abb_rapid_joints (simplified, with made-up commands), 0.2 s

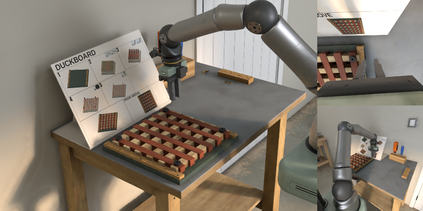R joints -43 38 -41 88 26 68 -6, 567 157 77, -7 0 -100, 5 -100 0, 22. Torso joints 413. Base. Camera -463 1446 897, 58 -67 -46, -77 -64 -4
MoveAbsJ [-43.4,37.8,-40.7,87.8,26.0,68.1,-5.6], v10, fine, tool0;
g_MoveTo 21.8;
Set_torso [412.5];
Set_base [0.0,0.0,0.0];

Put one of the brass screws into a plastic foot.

MoveAbsJ [-36.7,39.8,-40.7,86.0,24.7,74.0,-14.9], v400, fine, tool0;
Set_base [0.0,0.1,0.0];
